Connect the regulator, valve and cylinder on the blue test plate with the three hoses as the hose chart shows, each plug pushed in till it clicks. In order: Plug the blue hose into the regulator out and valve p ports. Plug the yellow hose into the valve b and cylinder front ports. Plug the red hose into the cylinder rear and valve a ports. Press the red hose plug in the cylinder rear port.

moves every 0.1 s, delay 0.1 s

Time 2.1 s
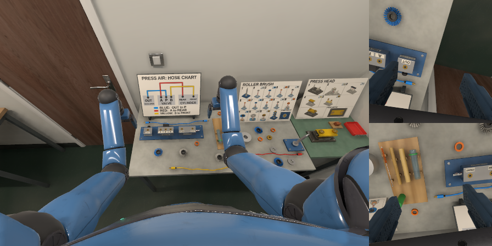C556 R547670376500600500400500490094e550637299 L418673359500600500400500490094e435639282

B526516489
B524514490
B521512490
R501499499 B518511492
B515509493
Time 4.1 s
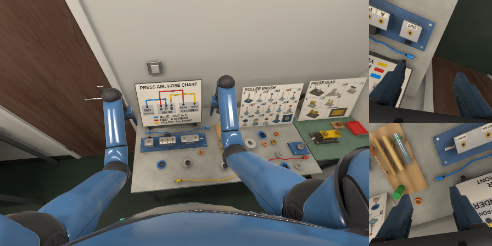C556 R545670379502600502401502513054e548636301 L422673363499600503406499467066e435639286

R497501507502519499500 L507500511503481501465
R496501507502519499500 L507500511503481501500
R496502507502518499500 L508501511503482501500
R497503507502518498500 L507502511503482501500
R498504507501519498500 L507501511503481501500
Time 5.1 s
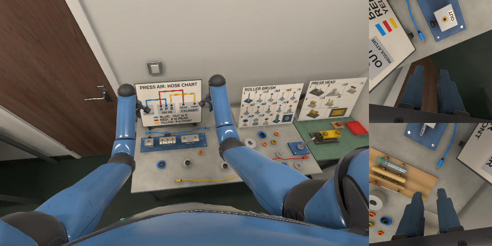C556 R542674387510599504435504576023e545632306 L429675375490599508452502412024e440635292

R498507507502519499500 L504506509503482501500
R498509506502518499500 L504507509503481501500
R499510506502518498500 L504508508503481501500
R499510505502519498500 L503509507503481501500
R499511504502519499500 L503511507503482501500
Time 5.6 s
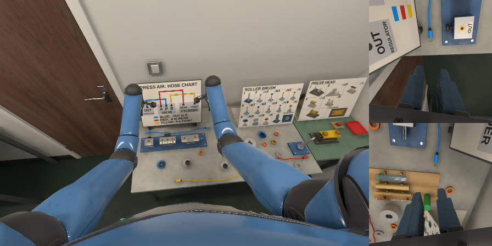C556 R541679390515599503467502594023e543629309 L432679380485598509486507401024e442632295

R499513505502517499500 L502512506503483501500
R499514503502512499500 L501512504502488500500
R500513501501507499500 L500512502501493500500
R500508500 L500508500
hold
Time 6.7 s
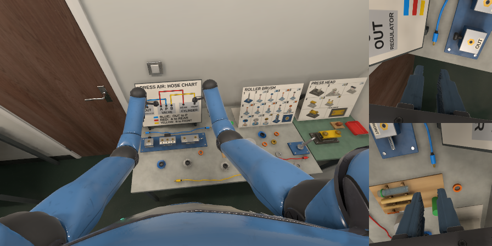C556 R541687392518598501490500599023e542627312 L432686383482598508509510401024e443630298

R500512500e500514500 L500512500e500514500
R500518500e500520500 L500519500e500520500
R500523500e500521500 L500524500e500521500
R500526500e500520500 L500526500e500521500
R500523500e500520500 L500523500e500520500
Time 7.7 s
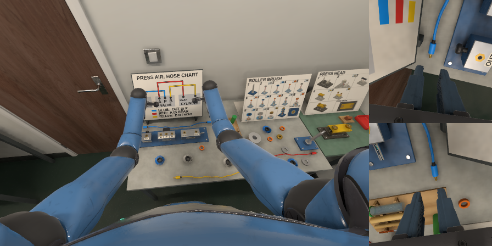C556 R541688392518598501490500599023e542625312 L432688383482598508509510401024e443629298

R500520500e500521500 L500520500e500521499
R500519500e500521500 L500519500e500521500
R500519499e500521500 L500519499e500521500
R500517499e500521500 L500516499e500521500
R500511500e500517500 L500511500e500517500
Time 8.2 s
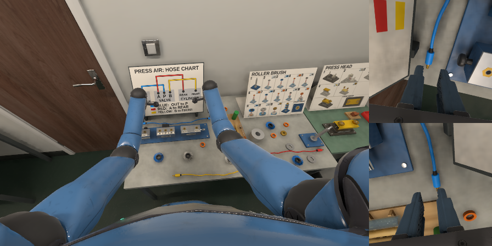C556 R541688392518598501490500599023e542625312 L432688383482598508509510401024e443629298

hold
hold
hold
hold
hold
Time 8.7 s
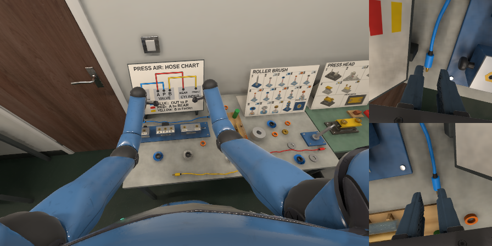C556 R541686392518598501490500599023e542626312 L432686383482598508509510401024e443630298

R499505500500501500511 L500504500501500500500
R499509501 L500508501
R499510501 L501511501502499500500
R500511501 L501512501
R500512500 L500512501502500501500
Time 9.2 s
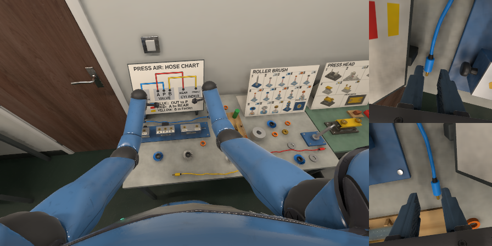C556 R541690393518598501491500600034e542626313 L433690383482598510510512401024e443631297

R500512500501501501500 L500511501
R500512500 L501512500
R500512500500500500500 L500512500
R500511501 L500511500
R500510500 L500510500
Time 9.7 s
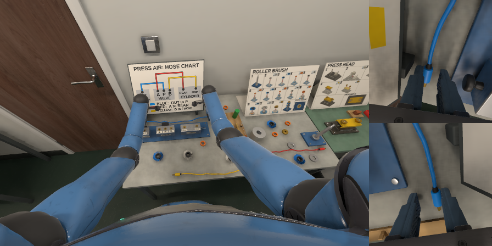C556 R541697393517599501491500600034e541625314 L433697384481597512510514401024e443631297

R500506500 L500507499
R500503500 L500504500
R500503500
hold
hold
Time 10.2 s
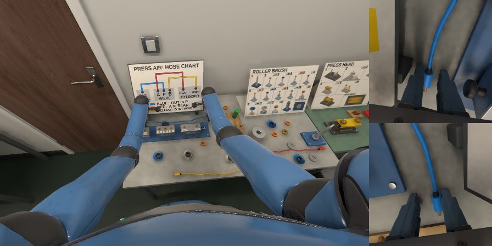C556 R541699394517599502491500600034e541624316 L433699384481597512510514402023e443630299

R500503500500500500466 L500504500500500500477
hold
hold
hold
L499503502
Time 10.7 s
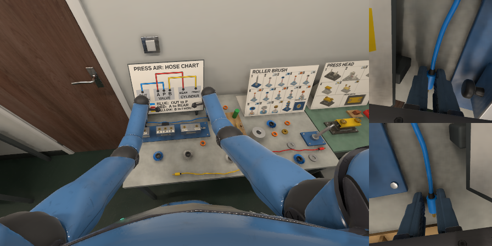C556 R541699394517599502491500600015e541624316 L433699384481597512510514401014e443631299

hold
R500493501 L500494501500500499500
R500476501500500501500 L500477501
R499465501502502505500 L501465501502498496500
R498465498503505511500 L502464499505496490500
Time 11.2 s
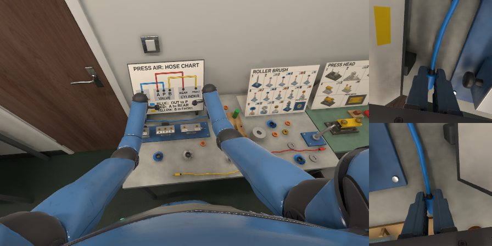C556 R541692393515599502492499600013e542625312 L433692383483598512510514402014e443631296

R496469497504506515500 L503468497507494486500
R494473497505507516500 L504473497508494484500
R491477496505507517500 L503477497508494484500
R489479494505507517500 L501480494508494484500
R485480490505507517500 L500481491508494484500
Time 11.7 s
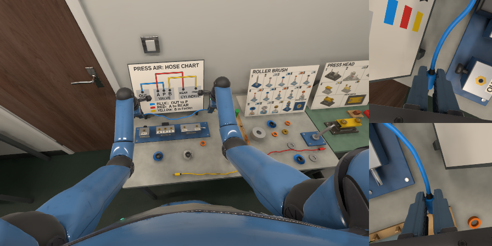C556 R537677392487599511506489599013e547632307 L434677382507596526526523406014e439636290

R481481486505506517500 L499481486507494484500
R477483482505506517500 L498482482507494485500
R475485481505507517500 L497485481508494485500
R473487480505507517500 L497487480508493484500
R471488480505506517500 L497489480508494484500
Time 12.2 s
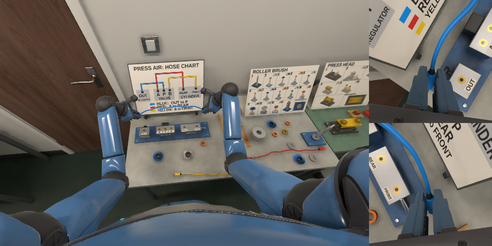C556 R525668383460588525523484596013e550640294 L433667374531586542545526414014e434643278

R470490480505506517500 L499491480508494485500
R469492479505507517500 L500493481508494485500
R468494479505507517500 L501495481508494484500
R467496479505506517500 L501496480508494484500
R467498479506506517500 L502499481508494485500
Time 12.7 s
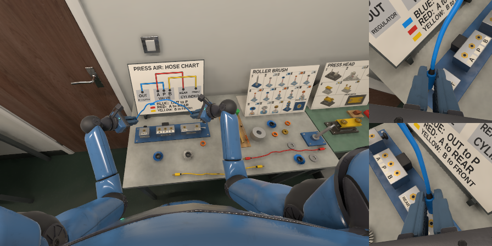C556 R508663372439569539540485590013e549648275 L433663363548566558562522425014e434649261

R466501479506507517500 L503501482507494485500
R465503479505507517500 L505503482507494484500
R464505478505507517500 L506506482508494484500
R463507479506507517500 L507509483508493485500
R464510480506506517500 L508510484508493485500
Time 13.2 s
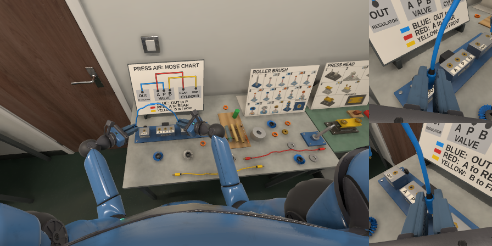C556 R488664360427542554556491583013e550652254 L435665353556541572575511435014e441652243

R464514482506506516500 L510514486508494485500
R466518484505506515500 L513519490508495486500
R473521488503504511500 L512522493506496490500
R485523493502502505500 L507521496502498495500
R494516497 L503515499
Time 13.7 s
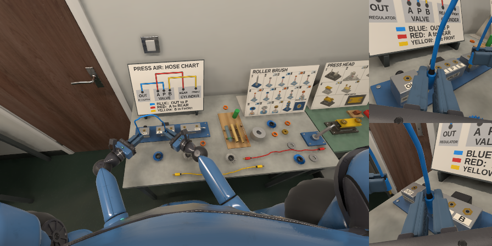C556 R471673352425518564565500576013e553652244 L441674347555517582583500444014e448652231

R498507499500500500500 L501507500
hold
hold
hold
hold
hold
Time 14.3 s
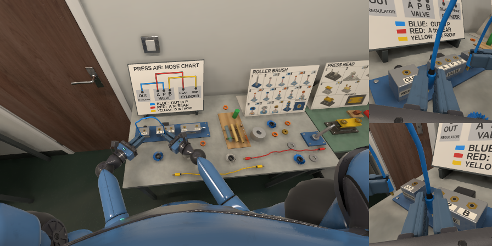C556 R470677351425517564565500576013e553652245 L441677346555518581583500444014e448652230

hold
R500500500
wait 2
R499499507500501500500 L499499507
R498499514500502500500 L498499515
R498500520500504500500 L498499522
R498501523500505500500 L497500525501500500500
R498501522500505500500 L497501525
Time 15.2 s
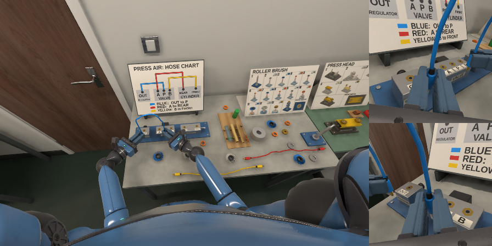C556 R470676356427517566567500574013e551652249 L441677351555517581583500444014e445652235

R499501520500505500500 L497501522
R499501514 L498501515
R500502508 L499501508500500500500
R500503503 L499502504
R500503501 L500503501
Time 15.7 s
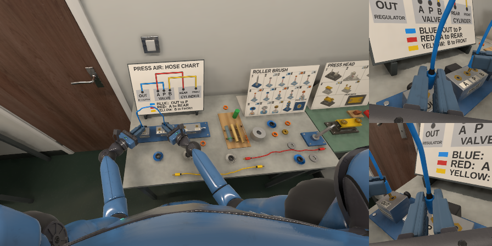C556 R469677366432517571572500569013e547652255 L440677362556516581583500444014e441652244

R500504500 L500504499
R500505500 L500505499
R500505500 L500505500
R500505500 L500505500
hold
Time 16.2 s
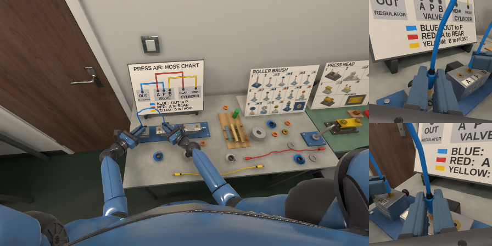C556 R469680366432517571572500569013e547652256 L439680363556516582583500444014e440652245

hold
R500503500
hold
R500504500 L500503500
R500507500 L501506500
R500511500 L501510500
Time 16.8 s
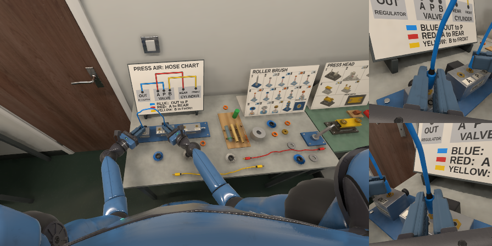C556 R469680367432516571572500569013e546652257 L439680363556516582583501444014e440652245

R500514500 L500514500
R500515500 L500514500
R500517500 L501516500
R500519500 L501517501
R500517500 L501514501
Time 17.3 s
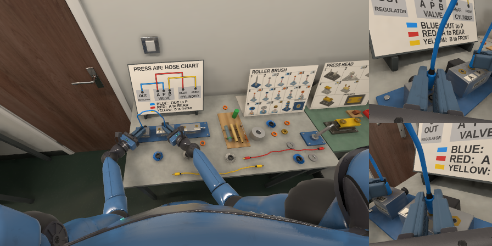C556 R469682368431514571572500569013e545652259 L439683364555514582583501444014e439652248

R500515500
R499510500 L501509501
R499505500 L501504500
R500501500 L501500500
R500498500 L501498500
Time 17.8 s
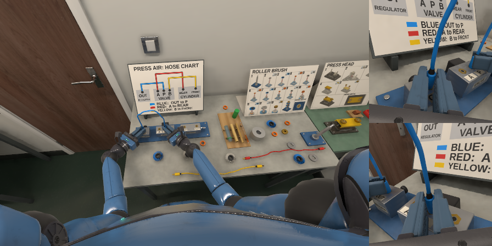C556 R469682367432515571572500569013e546652258 L439683363555515582583501444014e440652246

L501497500
hold
hold
hold
R500498500501500500510 L500497499501500499510
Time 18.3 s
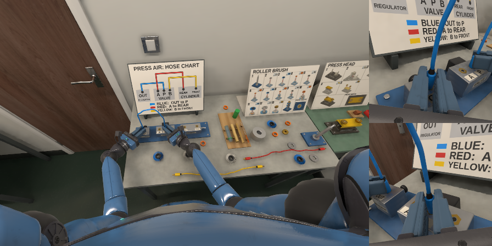C556 R469682366432517571572500569013e547652256 L440682363555517581583500444014e440652245

hold
hold
hold
hold
hold
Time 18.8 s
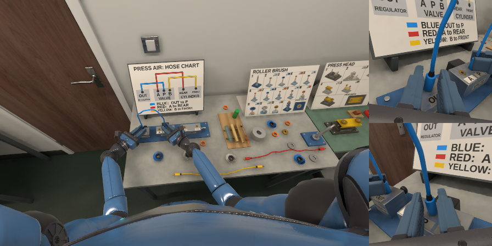C556 R469682366432516571572500569023e546652257 L439682363556516582583500444024e440652245

R503500495 L498501496
R509500489 L493501489
R513498483 L490499481
R515496477 L490497474
R511494477 L494494476
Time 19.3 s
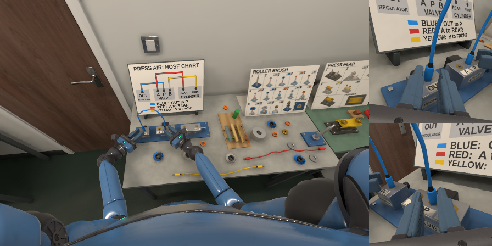C556 R473681361432517571572500569023e549652251 L436681357555516582583500444024e441652242

R504494484 L500494483
R499495492 L503496492
hold
hold
R500500500 L500500500
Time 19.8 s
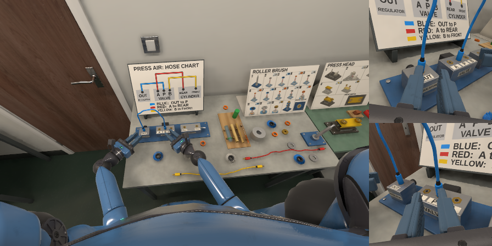C556 R475679355432517571572500569023e553652245 L436679351555516582583500444024e445652236

hold
hold
hold
R500501499 L500500499
hold
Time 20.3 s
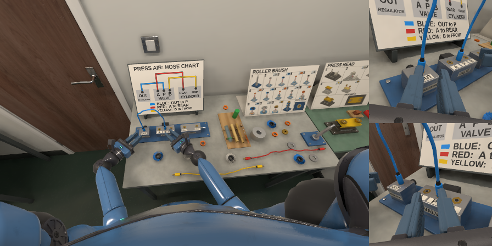C556 R475679355432516571572500569023e553652245 L436679351556516582583500444024e444652237

hold
hold
B499498500
B495494500
B490488500
B485481500
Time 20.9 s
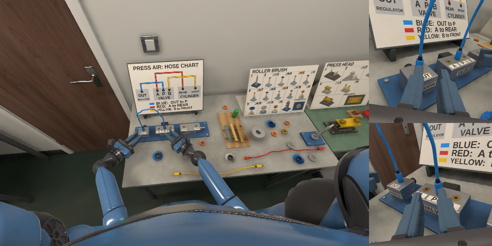C556 R475680354432517571572500569023e553652244 L436680350556516582583500444024e445652236

B480474500
B476469500
B474466500
B471463500
B469461500
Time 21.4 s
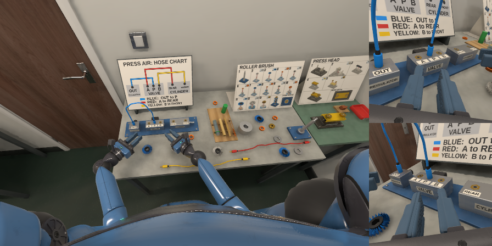C556 R475680354432516571572500569023e551652246 L436679350556516582583500444024e442652238

B469460500
B469460500
B470460500
B471463500
L500500501 B474467500
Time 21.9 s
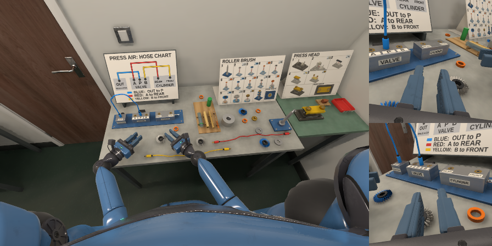C556 R475679355432516571572500569023e551652246 L436679350556516582583500444024e442652238

B478472500
B482476500
B486482500
B491489500
B496495500
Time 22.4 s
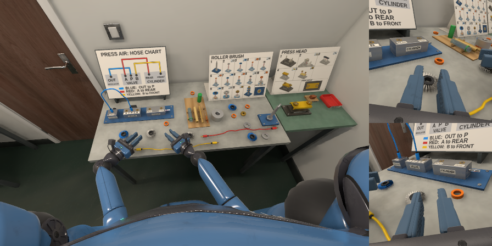C556 R475679355432516571572500569023e552652245 L436679351555516582583500444024e443652237

hold
hold
hold
hold
hold
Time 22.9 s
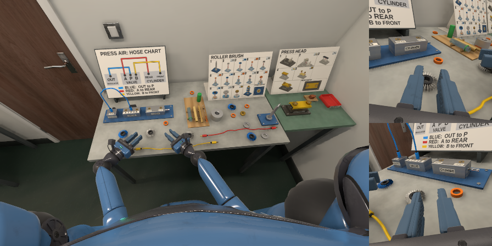C556 R475680354432517571572500569023e554652244 L436679350556516582583500444024e445652236

R510499499499499498500 L500499498499501502500
R518499499498497494500 L499500497497503505500
R522499499497495490500 L499500497494505510500
R524499499495494486500 L500499497492506513500
R526500499494493484500 L500498496492507514500
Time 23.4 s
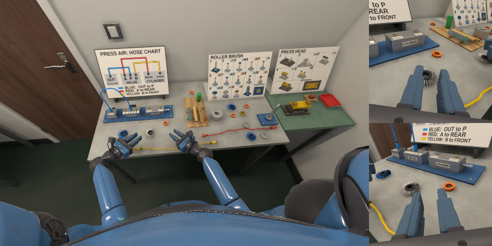C556 R483679354430527566568495573023e554652242 L436679349557527577579505439024e444652237

R527500499494493484500 L500499495492507514500
R527499499494493484500 L500499496491507515500
R527499498494493484500 L500499496491507515500
R528499498494493484500 L500499495491507514500
R528498498494493485500 L499499495491507514500
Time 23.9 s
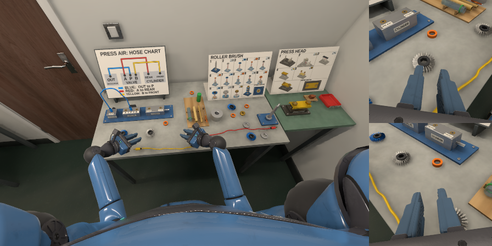C556 R498679353435555552554485583023e552652243 L436679347555555563568515428024e442652240

R527499498494492484500 L499499496492507514500
R526499499495492484500 L500499495492507514500
R526500499494492484500 L499500495491507514500
R526500498494492484500 L499500495491507515500
R526500498494492484500 L499500495491507515500
